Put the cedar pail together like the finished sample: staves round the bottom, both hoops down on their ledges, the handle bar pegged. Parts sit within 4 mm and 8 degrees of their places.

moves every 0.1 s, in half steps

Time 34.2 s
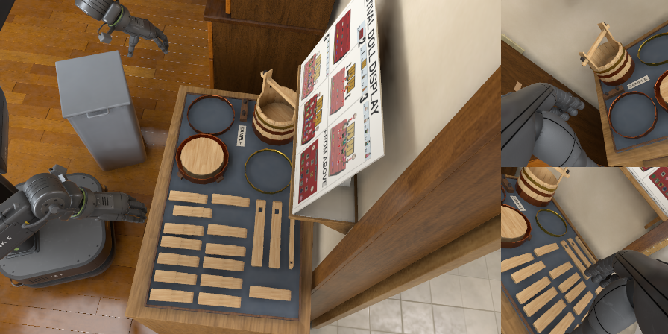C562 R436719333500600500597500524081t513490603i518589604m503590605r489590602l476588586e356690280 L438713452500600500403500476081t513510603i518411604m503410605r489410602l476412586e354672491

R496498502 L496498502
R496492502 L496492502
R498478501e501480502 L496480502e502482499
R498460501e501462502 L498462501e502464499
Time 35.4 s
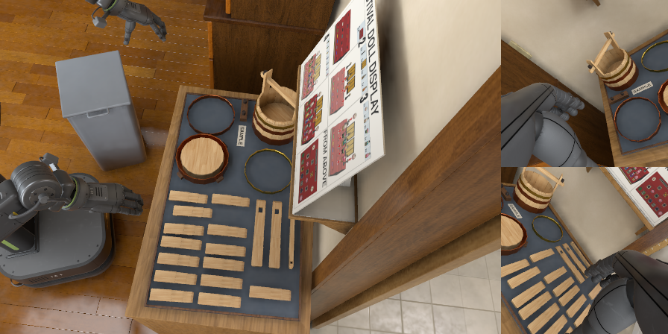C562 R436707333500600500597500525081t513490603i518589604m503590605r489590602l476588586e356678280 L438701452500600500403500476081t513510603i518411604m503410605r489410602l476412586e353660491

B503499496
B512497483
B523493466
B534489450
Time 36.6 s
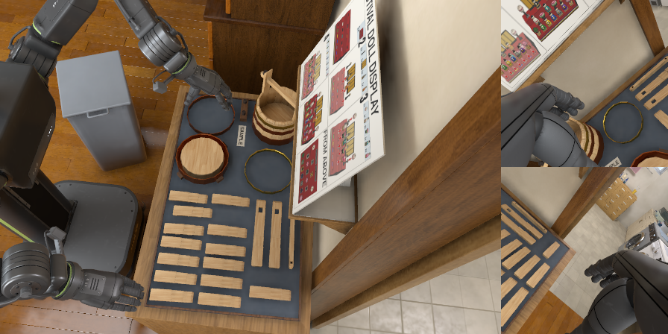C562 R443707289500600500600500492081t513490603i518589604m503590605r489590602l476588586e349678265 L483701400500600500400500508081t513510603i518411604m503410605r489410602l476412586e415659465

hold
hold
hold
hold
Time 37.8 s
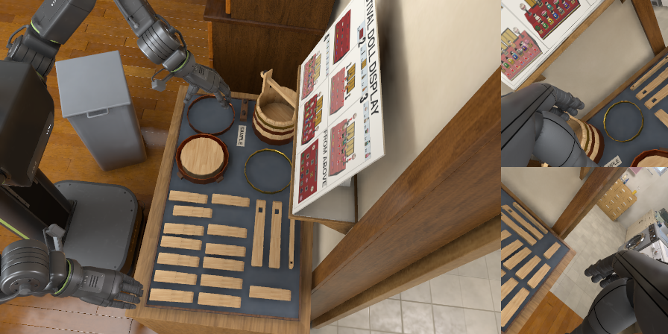C562 R443707290500600500600500492081t513490603i518589604m503590605r489590602l476588586e350678265 L483701401500600500400500508081t513510603i518411604m503410605r490412603l476412586e415660465

Li502500500r501549484l504536503
Lm502500500r502550462l506553484
Lr502531458l504541461
hold
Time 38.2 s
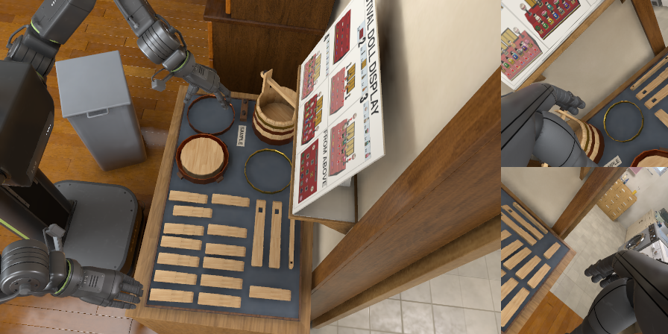C562 R443707290500600500600500492081t513490603i518589604m503590605r489590602l476588586e350678265 L483701401500600500400500508081t513510603i520411604m505410605r491466564l482468562e415660465

Ll500501482
Lr500500495l501500495
Lr500500496l501500496
Rr500497501 Lr500500498l501500498
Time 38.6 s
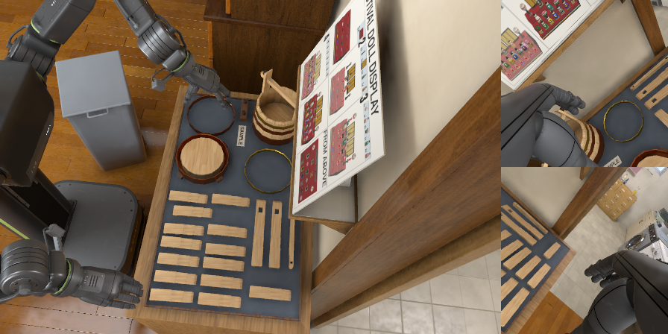C562 R443707290500600500600500492081t513490603i518589604m503590605r489590602l476588586e350678265 L483701401500600500400500508081t513511603i520411604m505410605r492467556l482468551e415660465

Ri501500500m501500500r500480500l501490505 Lr500500499l500500499
Ri502500500r501451484l504464503
Rm502500500r502450462l506447484 Ll500500499
Rr502469457l505459461
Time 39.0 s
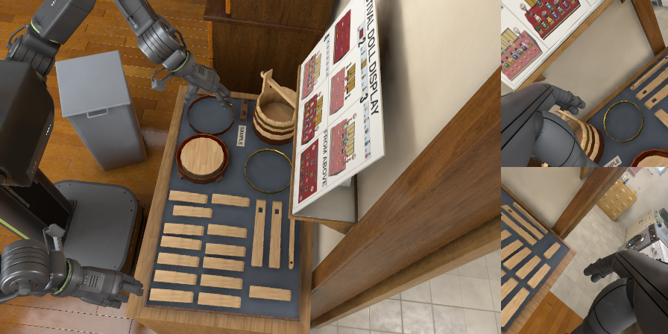C562 R442707290500600500600500492081t513490603i520589604m505590605r491536576l481540581e350678265 L483701401500600500400500508081t513511603i520411604m505410605r492467556l482468550e415660465

Rr501491473l502483463
Rl501498482
Rl500501494
Rr500500498
R498502496502500499500
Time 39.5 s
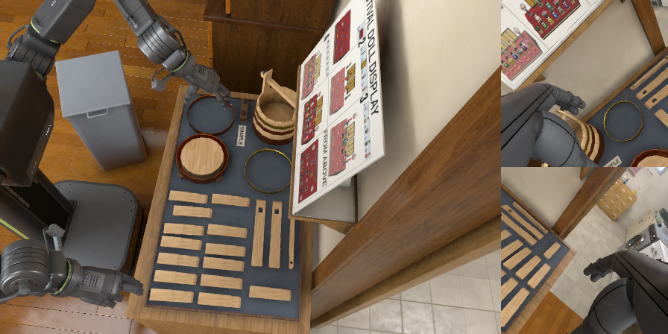C562 R443707290500600500600500492081t513489603i520589604m505590605r491533559l482533551e350678265 L483701401500600500400500508081t513511603i520411604m505410605r492467556l482468550e415660465

R499508485506500499500r500500498l500500499
R500518469515498499500e494540483
R505534455523496497500e495564476
R510554448531492496500r500501499e499586471
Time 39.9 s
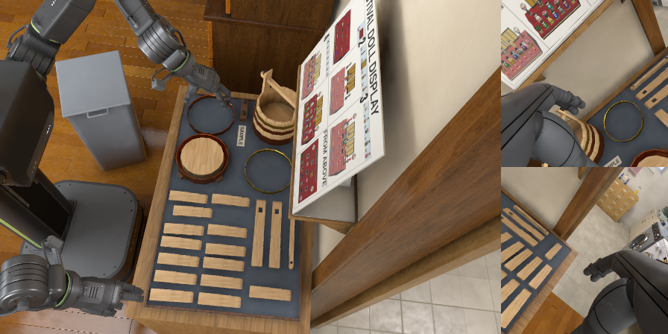C562 R443710285500600507600500493081t513489603i520589604m505590605r491533557l482533550e349684262 L483701401500600500400500508081t513511603i520411604m505410605r492467556l482468550e415660465

R520576450538486495500e510608470
R534598465542478495500e527626473
R553618494543468492500e552642483
R574632532544458489500e581648493
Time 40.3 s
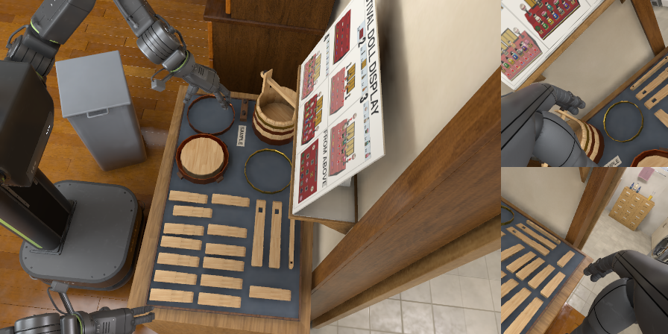C562 R448724279501595530600497504081t513489603i520589604m505590605r491534556l482533550e353703258 L483701401500600500400500508081t513511603i520411604m505410605r492467556l482468550e415660465

R596640580541448488500e615644512
R614634631534438483500e646626532
R625618683523430479500e671602556
R624596722511424477500e684570578
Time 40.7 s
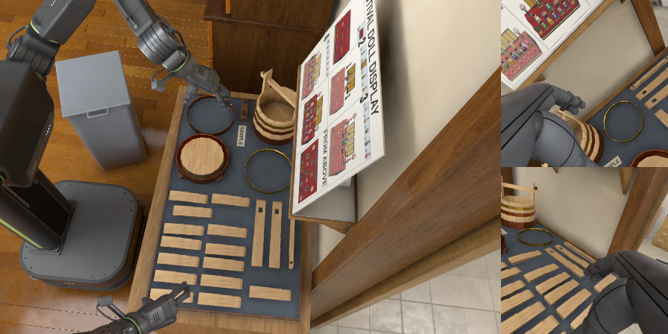C562 R465747297495586550593486534081t513489603i520589604m505590605r491534556l482533550e374725262 L483701401500600500400500508081t513511603i520411604m505410605r492467556l482468550e415660465

R614572747499420471500e691530597
R598550755486418467500e687494615
R578530747474420462500e672458624
R562514724465424457500e651436633
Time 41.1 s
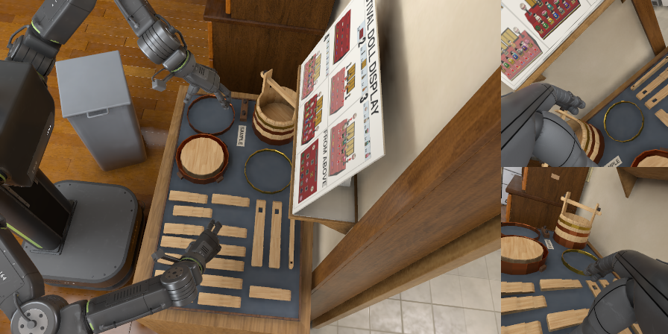C562 R483758337487590542564475573081t513489603i520589604m505590605r491534556l482533550e405728279 L483701401500600500400500508081t513511603i520411604m505410605r492467556l482468550e414659465

R551502691457430454500e624418632
R542494656454438453500e596412626
R537486620455448455500e576412616
R532480587458456461500e551422602
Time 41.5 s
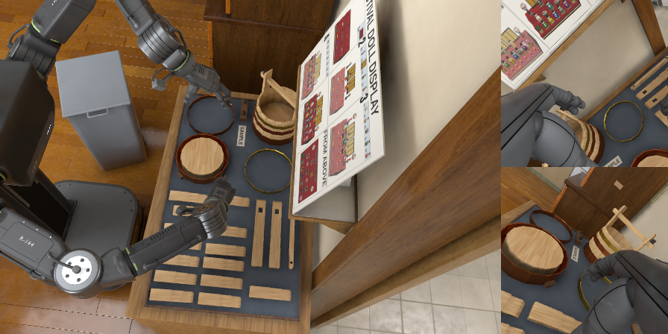C562 R491759364499599516526484595081t513489603i520589604m505590605r491534556l482533550e423714300 L483701401500600500400500508081t513511603i520411604m505410605r492467556l482468550e414659465

R528478560465466466500e535436583
R521480541473476473500e522452563
R513486522482486482500e511468539
R505492511
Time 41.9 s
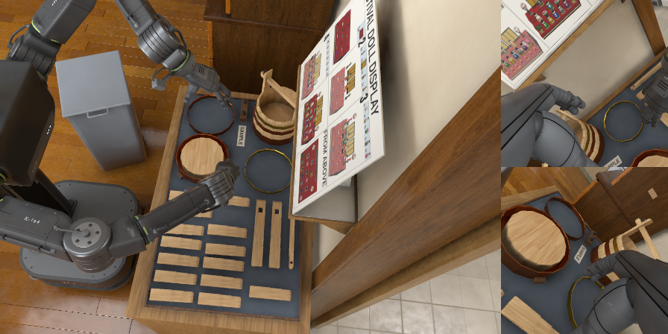C562 R496756372514599500509499600081t513489603i520589604m505590605r491534556l482533550e427705311 L483701402500600500400500508081t513511603i520411604m505410605r492467556l482468550e414659465

hold
hold
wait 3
R496496500
R494496501
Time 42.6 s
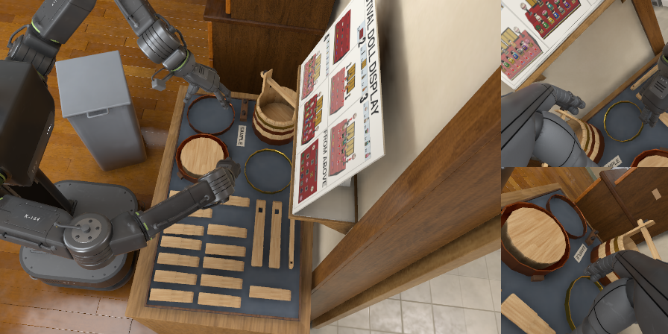C562 R497756373515599499508500600081t513489603i520589604m505590605r491534556l482533550e428704312 L483701401500600500400500508081t513511603i520411604m505410605r492467556l482468550e414659465

hold
hold
hold
R497538499t500503501i500494501m500497500 L479528520500516500500t500497501i500506501m500503500
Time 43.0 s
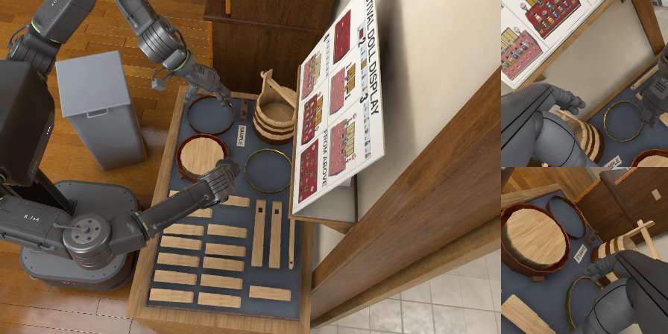C562 R496755373516599499508500600081t513489603i520589604m505590605r491534556l482533550e427704311 L483701401500600500400500508081t513511603i520411604m505410605r492467556l482468550e414659465

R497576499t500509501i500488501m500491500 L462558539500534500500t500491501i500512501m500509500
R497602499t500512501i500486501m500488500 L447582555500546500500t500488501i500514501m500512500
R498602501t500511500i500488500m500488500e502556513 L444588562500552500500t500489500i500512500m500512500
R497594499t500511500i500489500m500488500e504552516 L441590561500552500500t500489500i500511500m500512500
